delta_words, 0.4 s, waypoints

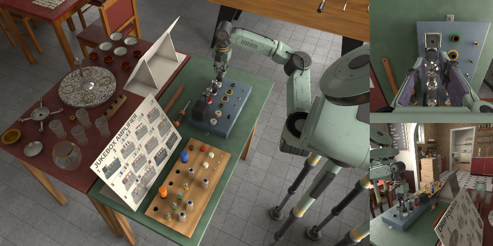R 162 1051 1138, 0 100 0, 89 0 -46, 31. Base. Camera 1189, -1 79 61, 100 2 0

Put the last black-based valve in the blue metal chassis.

R right 1 down 7 close 12 B500500500
